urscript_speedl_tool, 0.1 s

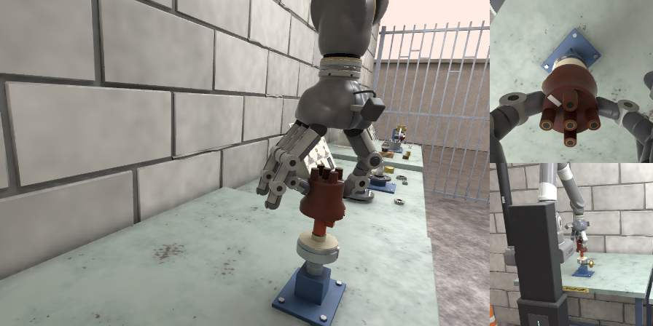R 138 143 450, 0 100 0, -98 0 -17, 51, tips 0 -39 165, 30 94 176, 0 35 162, -30 94 176. Base. Camera 345, 1 23 97, 100 -6 0

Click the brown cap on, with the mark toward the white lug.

speedl(in_tool([0.007, -0.010, 0.103, 0.00, -0.01, -0.08]), a=5)
rq_move(195)
set_thumb([0.000, 0.000, 0.000])
set_index([0.000, 0.000, 0.000])
set_middle([0.000, 0.000, 0.000])
set_ring([0.000, 0.000, 0.000])
set_base([0.000, 0.000, 0.00])
